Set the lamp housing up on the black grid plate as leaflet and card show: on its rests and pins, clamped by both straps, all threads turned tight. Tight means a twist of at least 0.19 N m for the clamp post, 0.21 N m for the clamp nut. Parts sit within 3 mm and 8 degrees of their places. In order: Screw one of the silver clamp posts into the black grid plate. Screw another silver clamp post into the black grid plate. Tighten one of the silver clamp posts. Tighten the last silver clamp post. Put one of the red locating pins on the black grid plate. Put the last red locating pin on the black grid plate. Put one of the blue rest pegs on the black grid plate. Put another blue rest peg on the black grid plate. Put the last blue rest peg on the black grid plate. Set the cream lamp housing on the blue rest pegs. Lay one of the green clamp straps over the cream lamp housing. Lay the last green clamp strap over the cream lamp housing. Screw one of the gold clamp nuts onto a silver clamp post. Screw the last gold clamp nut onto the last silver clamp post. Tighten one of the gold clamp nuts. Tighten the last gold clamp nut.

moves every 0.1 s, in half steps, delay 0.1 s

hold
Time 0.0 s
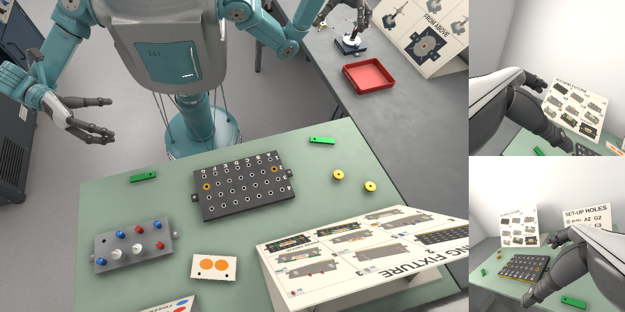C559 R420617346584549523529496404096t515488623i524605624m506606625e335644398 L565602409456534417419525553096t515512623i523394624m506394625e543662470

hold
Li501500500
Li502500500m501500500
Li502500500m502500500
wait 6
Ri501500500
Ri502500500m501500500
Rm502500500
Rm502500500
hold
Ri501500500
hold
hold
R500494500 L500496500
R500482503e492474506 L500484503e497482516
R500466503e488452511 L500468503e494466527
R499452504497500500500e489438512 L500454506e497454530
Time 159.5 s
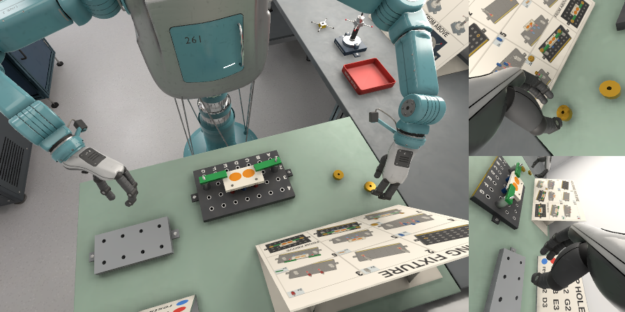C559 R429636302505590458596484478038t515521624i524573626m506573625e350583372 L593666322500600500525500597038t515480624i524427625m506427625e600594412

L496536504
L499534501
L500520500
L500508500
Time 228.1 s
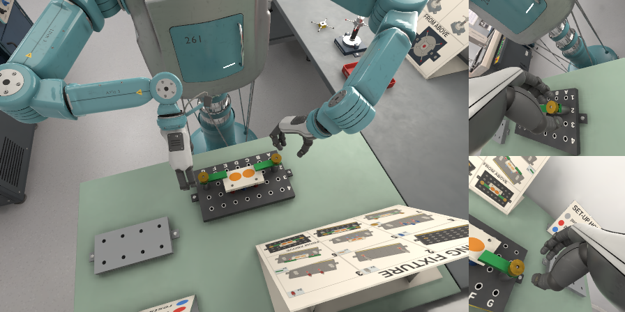C559 R465643319501600491517491402038t514520624i524574625m506573626e388586339 L536643338501598480583488445038t516479625i524426626m506426625e589580390

R459492482490464499500e421480537 L554490508475472501500m501500501
R458492481490464499500 L554492508476472503500
R458492481489462501500 L557492508478472504500
R458492481487462502500 L560490508483470504500
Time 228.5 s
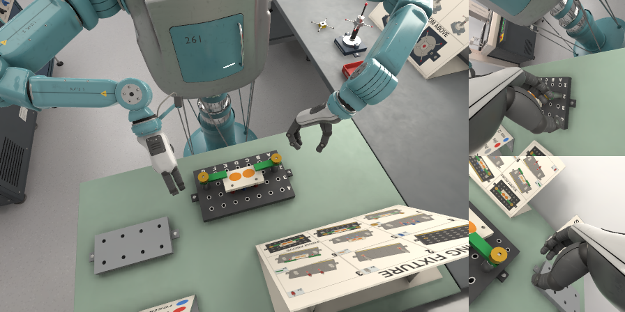C559 R456641315504599484543484411038t514520624i524574625m506573626e371582348 L547641339505593463592481466038t516480625i524426626m507426626e600579406

R459492482487464502500 L567488506488466505500
R458492481488466505500 L571488504492464506500
R461492481488466508500 L573488506496462507500
R462494482488466511500 L574486504499462507500e514490550
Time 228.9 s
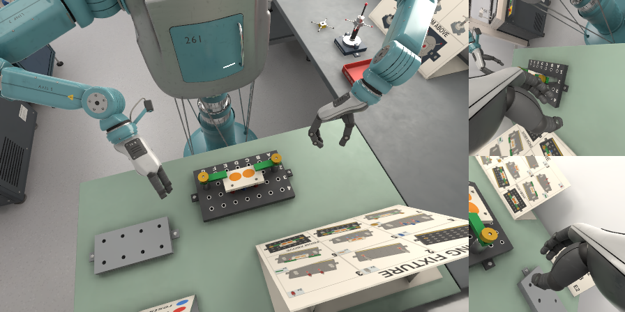C559 R448640311506597476565478427038t514520624i524574625m506573626e360580358 L562638340512590459598484493038t516480625i524426626m507426626e605579420

R461492481487466512500 L565488505499468507500
R459492482487466512500 L551490503499476504500
R459494482488466513500 L530494503499486501500
R459494482488464513500 L511498499500494500500
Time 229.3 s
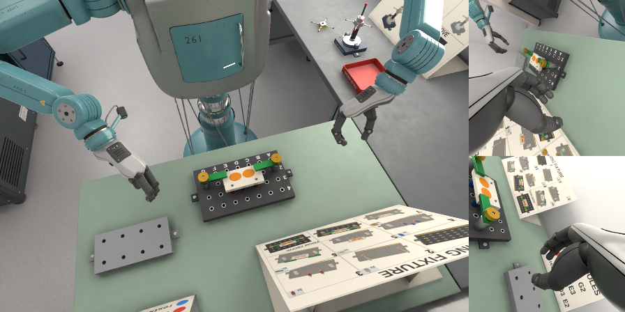C559 R439638307504595468583479448038t514520624i524574625m506573626e354577365 L573636341516591461599487511038t516480625i524426626m507426626e607577427

R459494482488464513500 L501500499
R459492482487466512500
R466492483487470512500
R472494486489476509500
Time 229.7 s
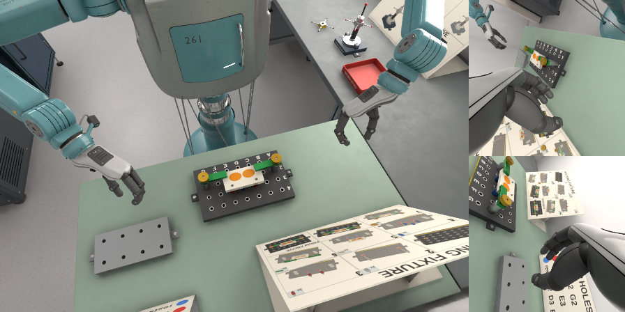C559 R431636303505592460594483471038t514520624i524574625m506573626e351575369 L574636341516591461598487512038t516480625i524426626m507426626e607577427

R483498492495486506500
hold
hold
hold
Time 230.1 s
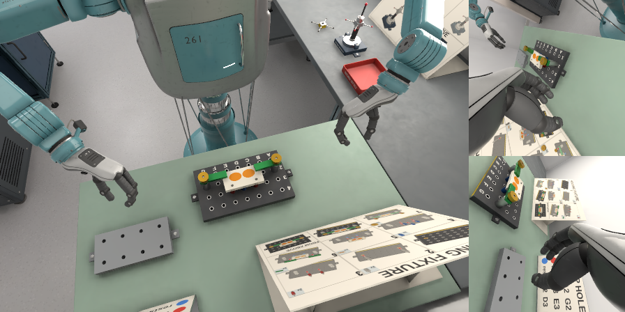C559 R429636302505591458596484478038t514520624i524574625m506573626e351574370 L574636341516591461598487512038t516480625i524426626m507426626e607577427

hold
hold
R501500501
hold
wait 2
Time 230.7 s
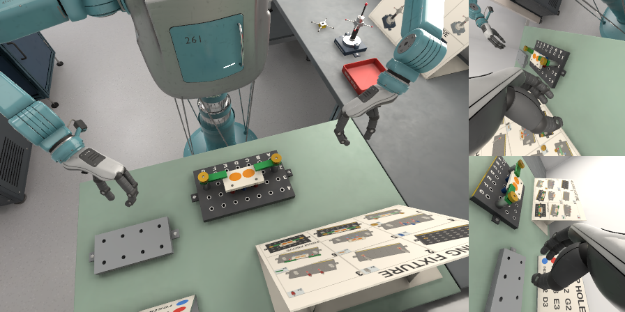C559 R429636302505591458596485478038t514520624i524574625m506573626e351574370 L574636341516591461598487512038t516480625i524426626m507426626e607577427

hold
hold
hold
hold
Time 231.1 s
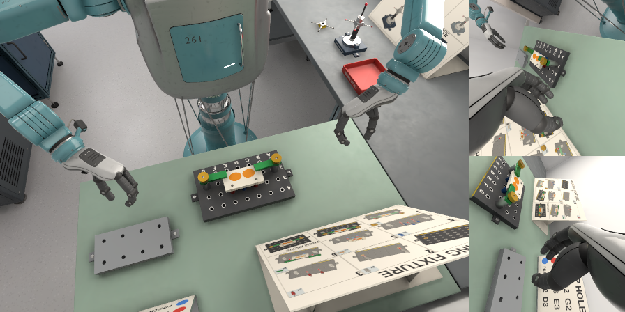C559 R429636302505591458596485478038t514520624i524574625m506573626e351574370 L574636341516591461599487512038t516480625i524426626m507426626e607577427

hold
hold
hold
hold
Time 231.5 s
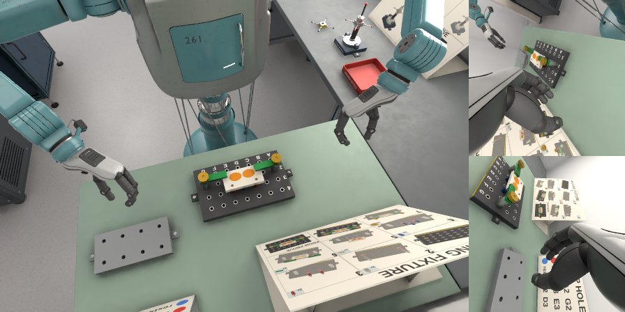C559 R429636302505591458596485478038t514520624i524574625m506573626e351574370 L574636341516591461598487512038t516480625i524426626m507426626e607577427

done
